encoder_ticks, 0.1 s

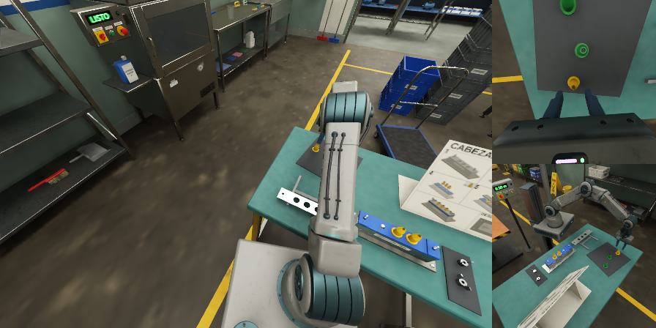R joints -2 52 -19 67 17 64 91, 698 -88 91, -1 0 -100, -94 33 1, 42. Torso joints 563. Base. Camera -1 164 688, 62 11 -78, 17 -98 0
2021,2638,1827,2815,2242,2772,3088,42,563,0,0,2048

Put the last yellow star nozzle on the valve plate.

2021,2647,1830,2814,2245,2761,3088,42,563,0,0,2048
